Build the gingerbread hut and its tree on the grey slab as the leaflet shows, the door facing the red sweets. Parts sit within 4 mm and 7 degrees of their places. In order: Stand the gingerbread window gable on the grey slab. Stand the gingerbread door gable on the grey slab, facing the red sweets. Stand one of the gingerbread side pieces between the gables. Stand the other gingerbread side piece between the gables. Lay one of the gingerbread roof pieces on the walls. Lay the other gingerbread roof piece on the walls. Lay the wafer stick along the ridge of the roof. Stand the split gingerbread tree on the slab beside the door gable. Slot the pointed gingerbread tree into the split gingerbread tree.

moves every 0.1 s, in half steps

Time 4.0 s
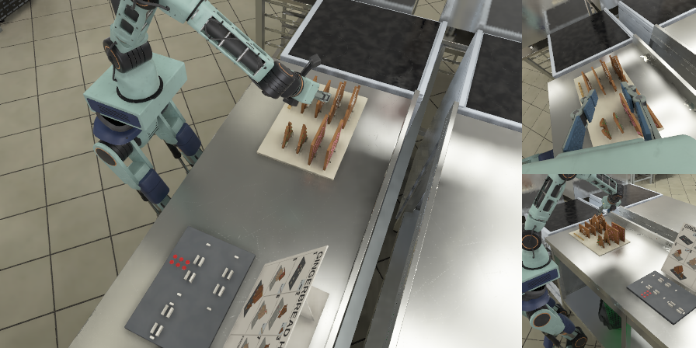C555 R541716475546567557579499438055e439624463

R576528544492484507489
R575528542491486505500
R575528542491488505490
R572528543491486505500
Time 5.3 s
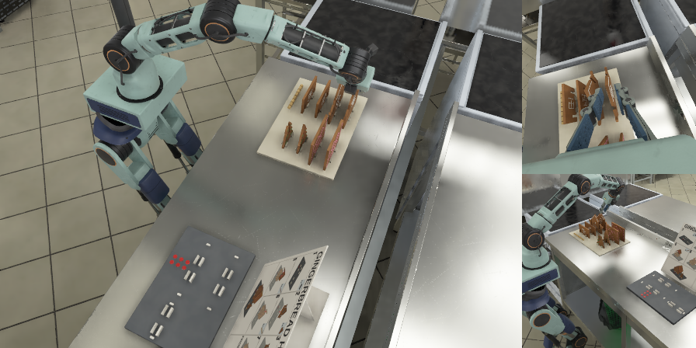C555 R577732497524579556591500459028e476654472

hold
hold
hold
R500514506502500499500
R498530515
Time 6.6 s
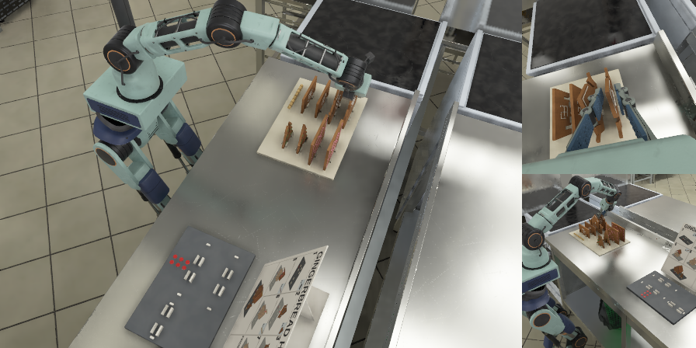C555 R578744504525578557591501459028e479658474

R500500500499500498472
hold
hold
hold
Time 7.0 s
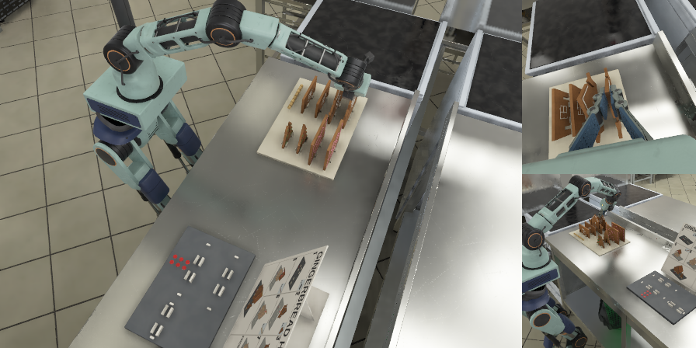C555 R579744504526578557591500459008e478658474

hold
hold
hold
hold
R498480501
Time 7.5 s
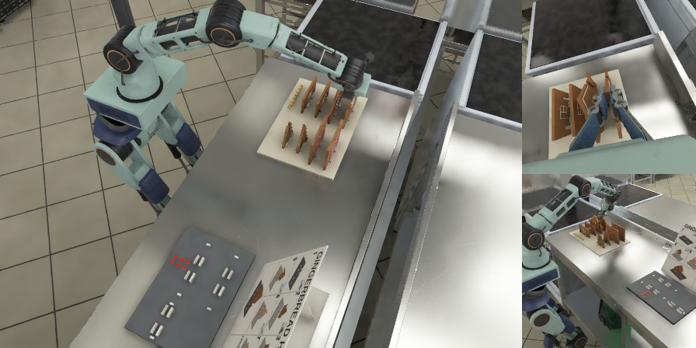C555 R578744504526578557591500459007e478658474

R498456499
R493434490496496495500
R487422479494492487500e465450488
R479428465489488478500
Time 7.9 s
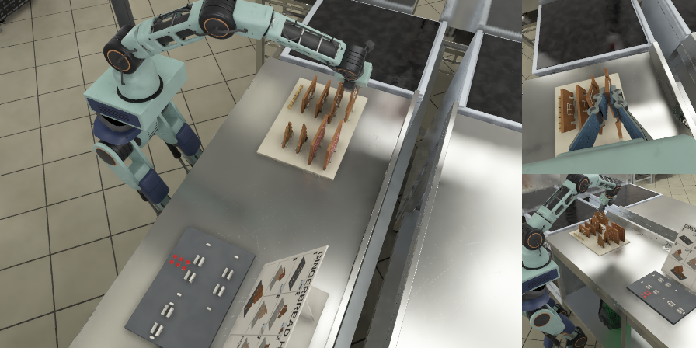C555 R577731502528578555592494461007e474650473

R474440456486486473500
R469454453482484474500
R469466453480484475500
R472476454480484475500
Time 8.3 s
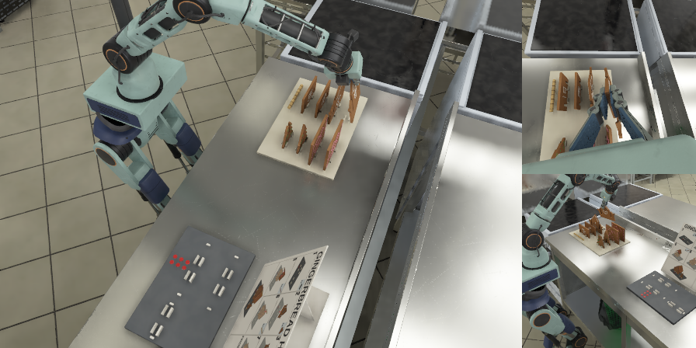C555 R571721493538578549592473472007e461637469

R472480454478484477500
R470484455477484480500
R469486453475484478500
R469490453473484481500
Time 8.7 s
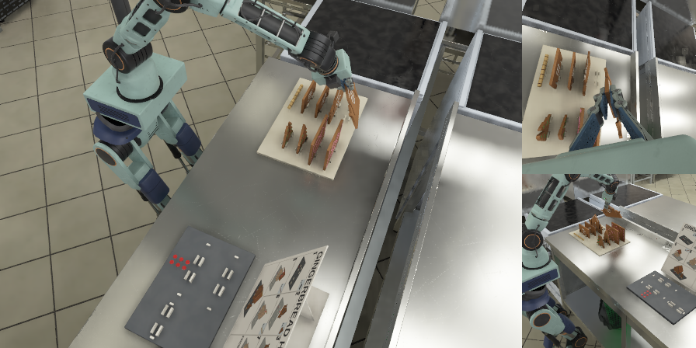C555 R564717482548578539587451492007e450629467

R471492452471484482500
R472494454472482483500
R469494453473484485500
R469496453471484486500
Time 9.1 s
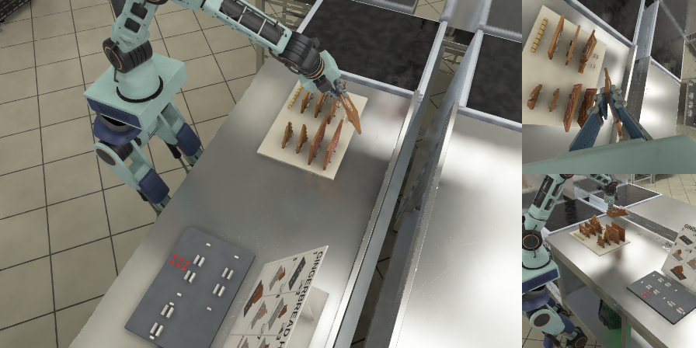C555 R557715471555579529579440514007e441623467

R469498453469484486500
R471500452469484488500
R470500455468484491500
R469500453467486493500
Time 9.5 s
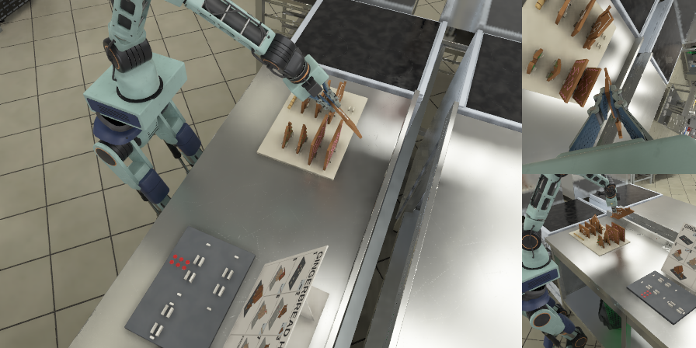C555 R551715461559579517570439538007e434619468

R469500453467486493500
R469502453467484495500
R469504453468484497500
R469504453466484500500
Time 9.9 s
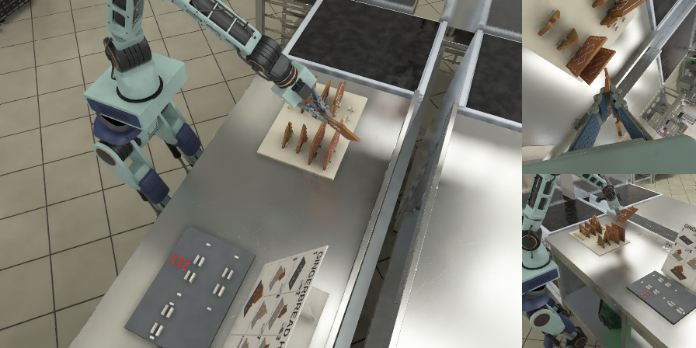C555 R545716452561579505563448558007e428617470

R470504455467484502500
R469504453468484504500
R468506451466484504500
R469506453466484506500
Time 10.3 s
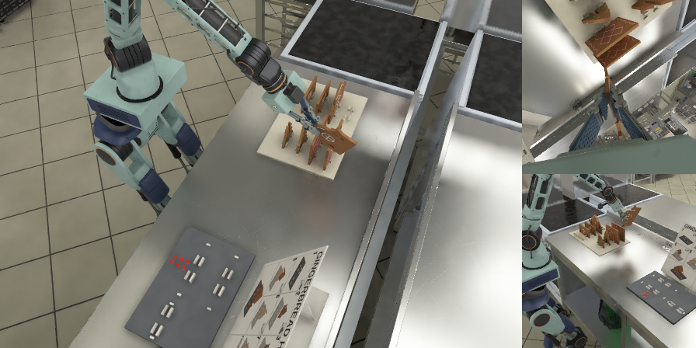C555 R538717441561579492554466576007e425615472

R470506455467486508500
R469506453467486510500
R467506454468484512500
R467506454471484513500
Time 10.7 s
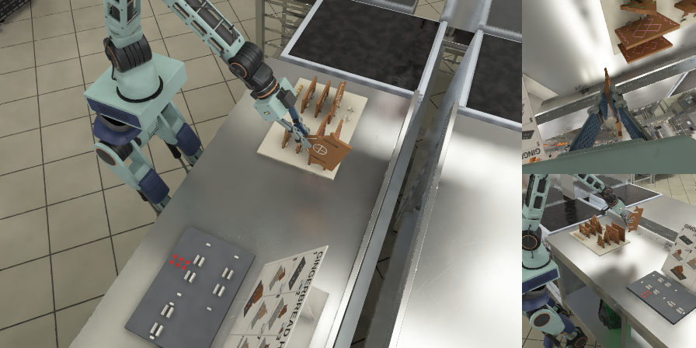C555 R531719431557579480546490588007e425614475

R469506453471484513500
R469508453469484516500
R467508454470484518500
R468506455472486519500
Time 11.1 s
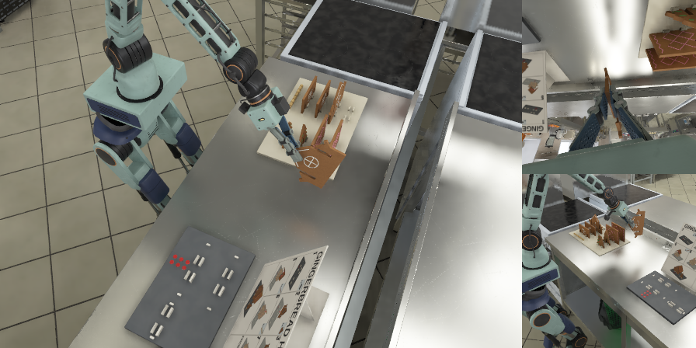C555 R524720420552580468534515593007e426614478

R469506453475486520500
R469506453475484522500
R467506452475484522500
R467506454476484524500
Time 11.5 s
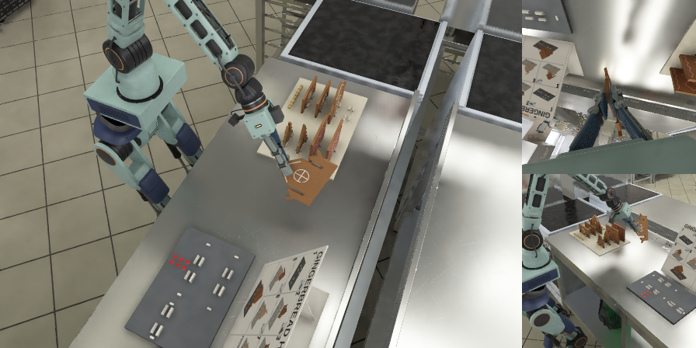C555 R517722410543580459518537591007e429614479

R469506453477484526500
R469508453478484525500
R467508454481484527500
R467506454483486526500
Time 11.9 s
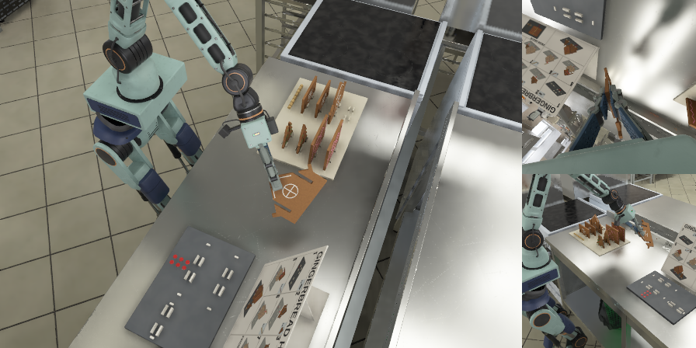C555 R509724398532580449495555583007e432615478

R467506454484486530500
R469508453486484529500
R469506453486484529500
R468508455488484531500
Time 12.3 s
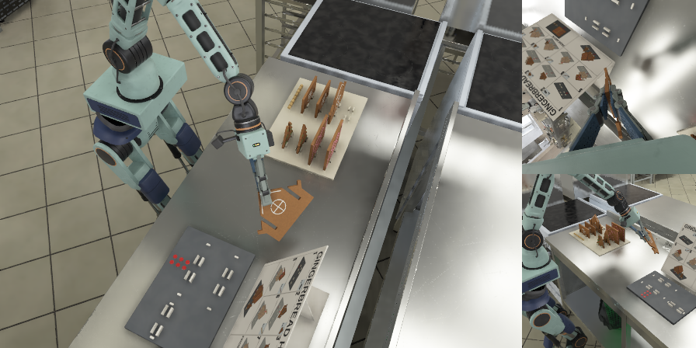C555 R502726388521580443472560575007e435618475

R468506455491484532500
R467510454493484531500e507514469
R469508453493484531500
R467508454495482533500
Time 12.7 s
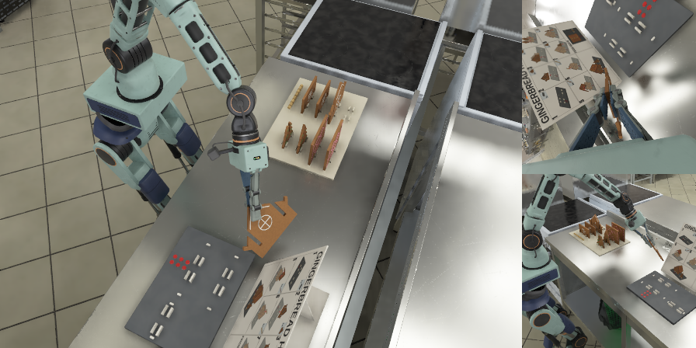C555 R495728377508580440449554566007e437621468

R470508455497482532500
R467510454499484532500
R467510454499484532500
R470510455501484531500
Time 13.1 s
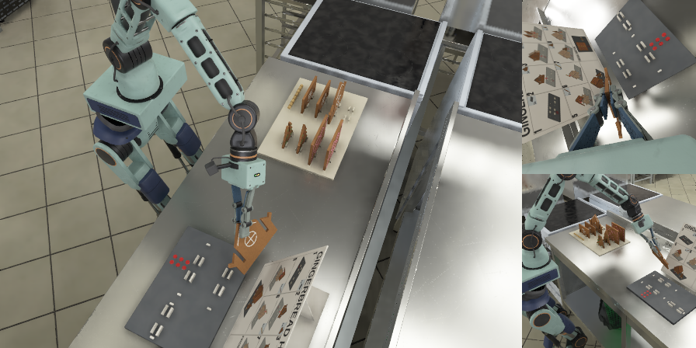C555 R488730367495580440428539558007e440625461

R470510455504484532500
R467512454505484532500
R467512454507484531500
R471512459509484529500
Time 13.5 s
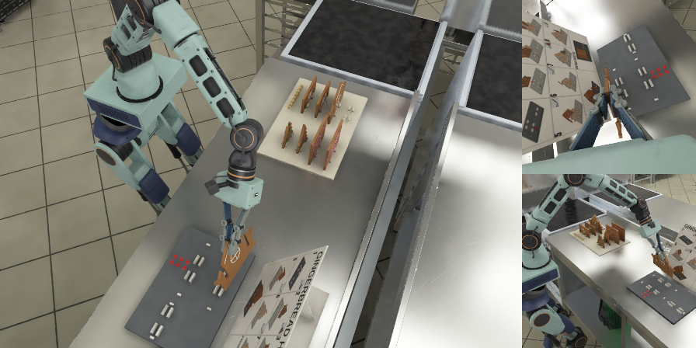C555 R481733357483580443415517549007e442632452

R474514464508486525500
R481514470506490519500
R486514481503492511500
R493510492502496506500
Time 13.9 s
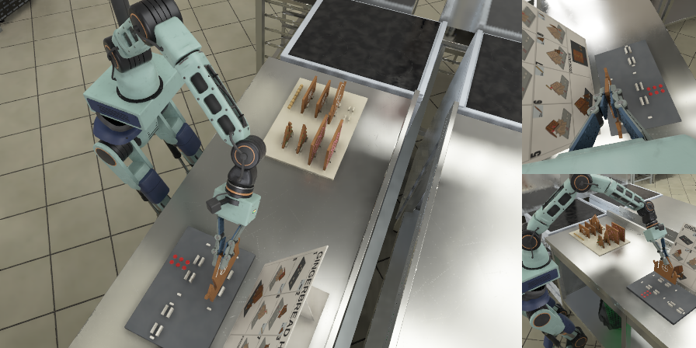C555 R476736350475580445409501542007e443637446

hold
R502500499
hold
R500500500
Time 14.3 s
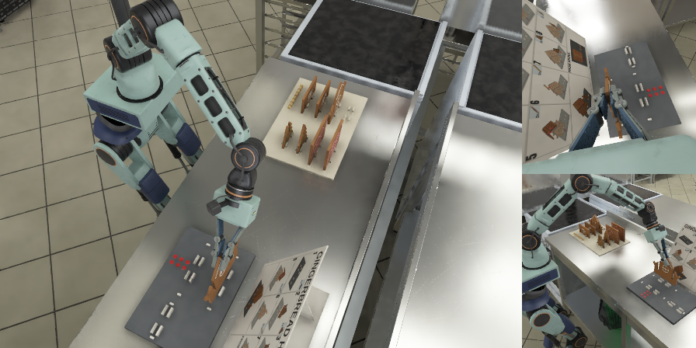C555 R476737350475580445409500542007e443638446

hold
hold
R498510499
R497520497498500501500
R497524497
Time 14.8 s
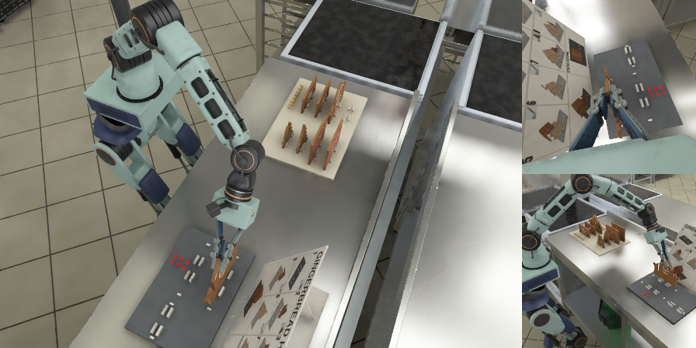C555 R475739349475580445409500542007e444639445

R499520498
R498518501
R498516501
R500510500
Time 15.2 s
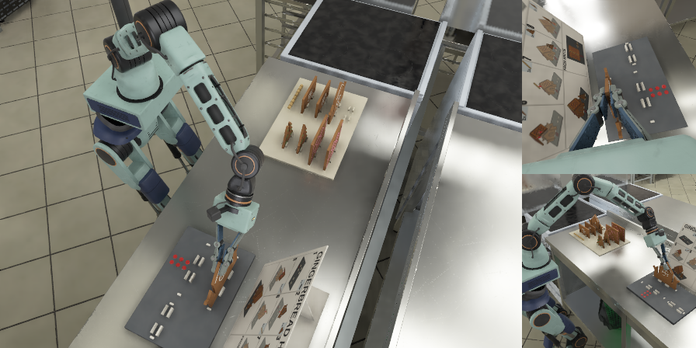C555 R475743349475579445409500542007e445640445

R500504500
hold
hold
R500502500500500500521
